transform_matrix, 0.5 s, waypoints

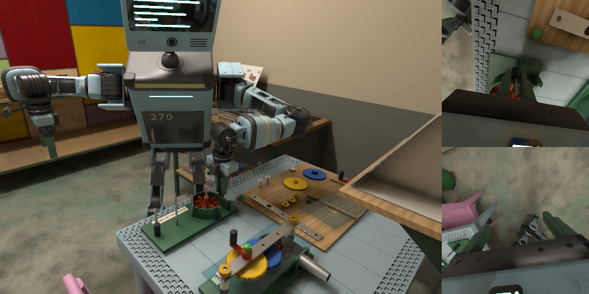R 393 -388 932, 1 0 -100, -81 -58 -1, 110. L 449 182 787, 0 0 -100, 79 62 0, 18. Base. Camera 1263 96 1308, -91 9 -40, 9 100 2
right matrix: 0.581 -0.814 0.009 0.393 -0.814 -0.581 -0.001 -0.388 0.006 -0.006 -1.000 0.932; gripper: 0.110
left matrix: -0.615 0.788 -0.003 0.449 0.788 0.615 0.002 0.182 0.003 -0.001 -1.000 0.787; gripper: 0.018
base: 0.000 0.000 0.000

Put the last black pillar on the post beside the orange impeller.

left matrix: -0.615 0.788 -0.001 0.449 0.788 0.615 0.001 0.182 0.001 0.000 -1.000 0.766; gripper: 0.010
